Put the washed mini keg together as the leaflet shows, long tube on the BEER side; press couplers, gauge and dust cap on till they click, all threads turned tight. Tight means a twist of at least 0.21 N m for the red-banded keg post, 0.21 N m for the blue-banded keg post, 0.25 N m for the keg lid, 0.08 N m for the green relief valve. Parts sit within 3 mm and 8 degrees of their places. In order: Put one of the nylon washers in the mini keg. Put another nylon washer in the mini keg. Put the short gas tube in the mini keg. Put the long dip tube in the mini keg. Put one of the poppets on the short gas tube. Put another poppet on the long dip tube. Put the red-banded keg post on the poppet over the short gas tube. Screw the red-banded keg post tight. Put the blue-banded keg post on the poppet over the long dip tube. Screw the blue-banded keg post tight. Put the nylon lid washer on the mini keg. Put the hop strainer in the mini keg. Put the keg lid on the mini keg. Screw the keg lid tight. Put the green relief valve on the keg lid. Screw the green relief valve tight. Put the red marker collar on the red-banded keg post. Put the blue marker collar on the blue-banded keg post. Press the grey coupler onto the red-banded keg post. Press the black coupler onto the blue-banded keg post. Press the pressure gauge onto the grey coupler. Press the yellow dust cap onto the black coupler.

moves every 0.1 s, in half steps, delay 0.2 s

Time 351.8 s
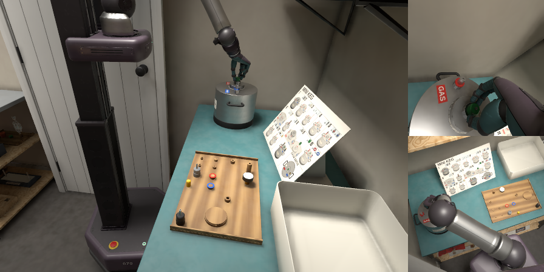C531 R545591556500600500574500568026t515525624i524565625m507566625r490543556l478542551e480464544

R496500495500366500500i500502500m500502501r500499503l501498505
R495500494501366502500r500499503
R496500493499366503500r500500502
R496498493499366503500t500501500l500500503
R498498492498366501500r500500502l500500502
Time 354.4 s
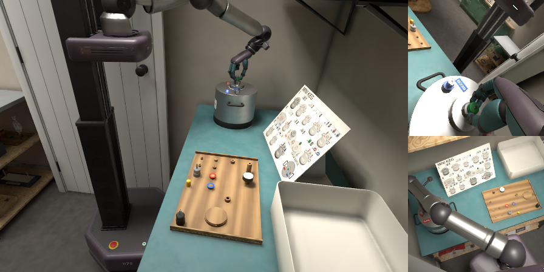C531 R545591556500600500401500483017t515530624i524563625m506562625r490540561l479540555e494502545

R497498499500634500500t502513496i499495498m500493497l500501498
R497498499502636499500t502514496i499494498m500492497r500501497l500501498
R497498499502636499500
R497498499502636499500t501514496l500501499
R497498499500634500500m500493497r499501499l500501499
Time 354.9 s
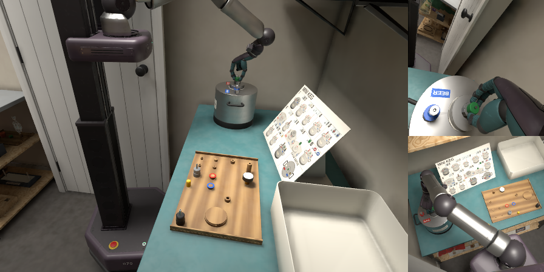C531 R545591556500600499425501566017t515530624i523563625m506561625r491541557l479541552e497490538

R497498499500634500500
R497498499500634500500
R497498499502634499500
R497498499501634497500
R497498499499634498500
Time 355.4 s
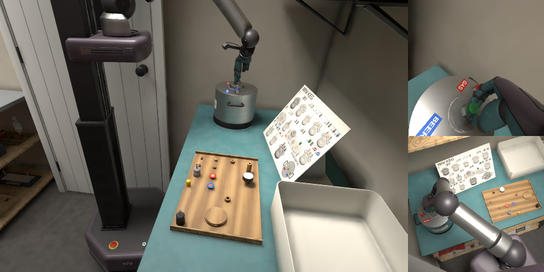C531 R545591556500600500508500600017t516529624i523562625m506561625r490542556l478542551e491474537

R497498499498634501500e438464550
R495498498498616501500t500509498i500498500m500497499r500501500
Rt500502500i500499500m500499500r500501500
R496498500499516498500t501498500i500502500m500501500r500499500
R497498499499452498500t501496500i500504500m500503500r500499500
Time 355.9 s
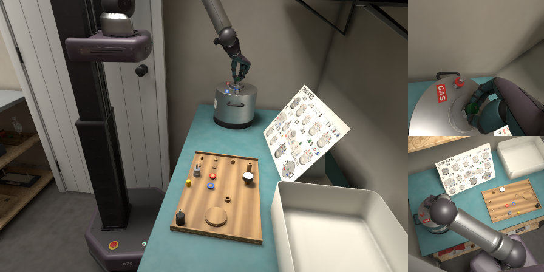C531 R545591556499600500582501557018t514529624i523562625m506562625r490542556l478542551e481464542

R500498500501406497500t501495500i500505500m500504499e552512443
R499498498502380499500i500503500
R496500497500372500500t500498500m500504500r500499502l500499502
R496500495501368502500i500501500r500500503l500499503
R495500494499366503500r500500503
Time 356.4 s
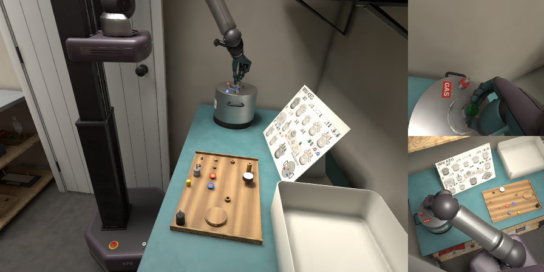C531 R545591556501600500554500584028t515524625i524567625m506566625r490541556l478542551e484465539

R496498493499366503500m500501500r500500503l501499502
R496498493498366501500
R496498493500366500500r500500502l500500502
R497498495501366502500t500501500i500501500r500500502l500500503
R497500495501368502500r500499504
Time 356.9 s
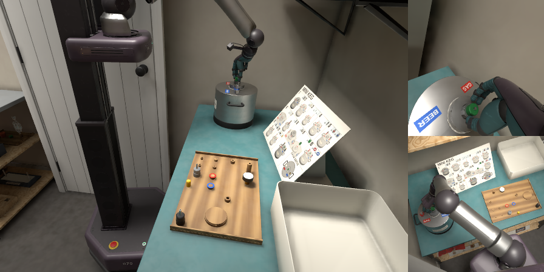C531 R545591556501600500467501595030t515524624i524568625m506569625r490541561l479540555e493476535

R499500494499368503500
R497500495498368501500r500500502l500500502
R498498496498368501500r500500502
R497498499500370500500
R497498499500380500500t500505500i500496500m500495500r500500501l501499501
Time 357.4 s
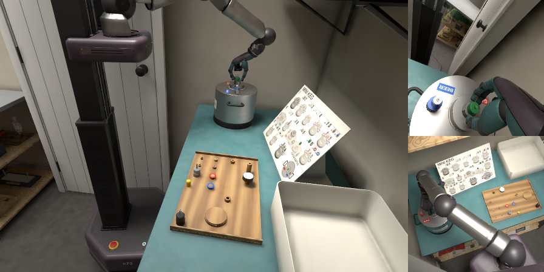C531 R545591556500600500405500532030t515524624i524569625m506569625r490540565l478540558e498493538

R497498499500404500500
R497498499498434501500t500505500i500496500m500495500e476524536
R497496499498464501500t500505500i500496500m500495500
Rt500499500i500496500m500497500
R496498497500494500500t500502499i500501500m500499499
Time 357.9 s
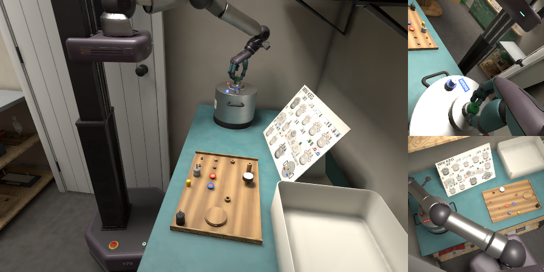C531 R545591556500600500407500464021t515529625i524565625m506564626r490540566l479539560e494502546

Rt500508498i500498499m500497498r500500499l500500499
Rt500514496i499496498m500495497r500500497l500500497
Rt500515495i499494498m500493497l501500497
R498498496500512500500t501514496r500500497
R498496496500526500500r500500497l501501497
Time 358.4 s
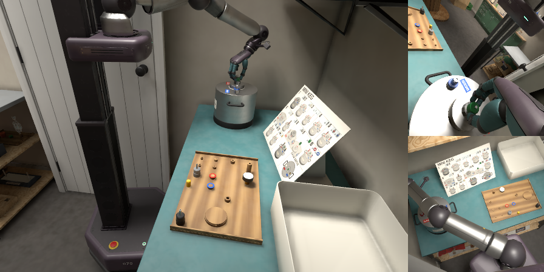C531 R545591556500600500409500459019t516530624i524564625m506563625r490540564l479539558e492503548

R498498496500560500500i499494499
R496498497500596500500r500500497
R496498497500624500500r500500497l500500498
R496498497500638500500
R496498497500642500500r500501497l500500498
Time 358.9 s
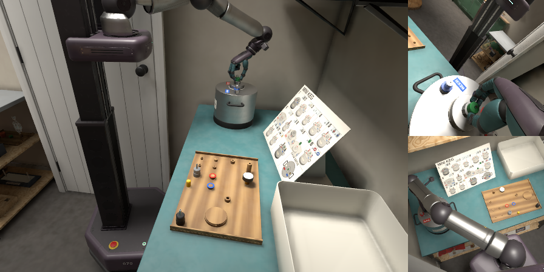C531 R545591556500600500400500492018t515530624i524563625m507563625r490540560l479540554e495502544

R496498497502644499500
R496498497502644499500
R497498499502646499500t502514496m499494498r499501499l500501499
R497498499500646500500
R497498499500646500500
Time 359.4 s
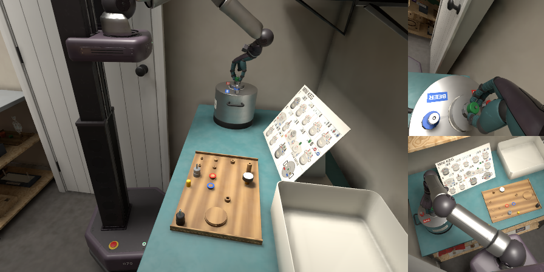C531 R545591556500600500437500578018t515530624i524563625m507563625r491541557l479540552e496488539

R496498500500644500500r500502499l500501499
R496498500502644499500
R497498499499644498500
R497498499499640498500t501513497i499496499m500497499
R495498498498604501500t500506499i500499500m500499500
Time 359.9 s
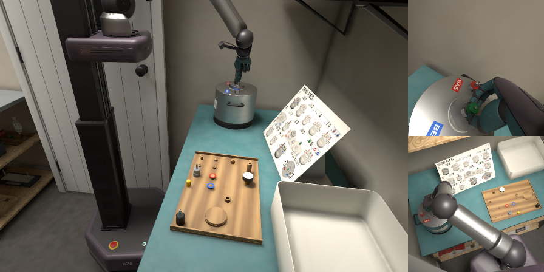C531 R545591556500600500530500595018t515529624i523562625m506561624r490543556l478542551e488472539

R495498498500554500500t500500499i500501500m500501500
R496498500500486500500t501498500i500504500m500503500
R497498499499428498500t502496500i500505500m500505500e532518475
R496498497499390498500t501497500m500504500
R497498495500372500500
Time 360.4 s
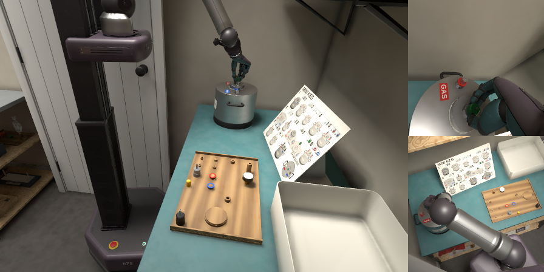C531 R545591556500600500569500572023t515526624i523565625m506563625r490543556l478542550e482465542

R495500494498366501500
R495500494499366503500t499505500i500497500m501497500r500498507l501498506
R496500491499386503500t499501500i500496500m501496500r500497510l501497509
R496500491499414503500i500496500r500498509
R496498493501448502500t500499500i500496500m500496500
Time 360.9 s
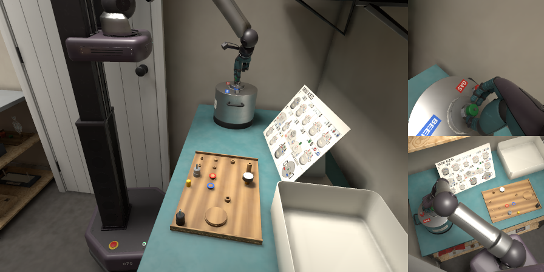C531 R545591557501600500491500600026t515525624i524566625m506565625r490541559l479540554e491473537

R497498495500474500500i500496500m500496500
Ri500495500m500501500
Rt500503500i500499500m500499500
Rt500508499i499498499m500497499r500500499l500501499
Rt501513497i499496498m499494498r500500497l500500497
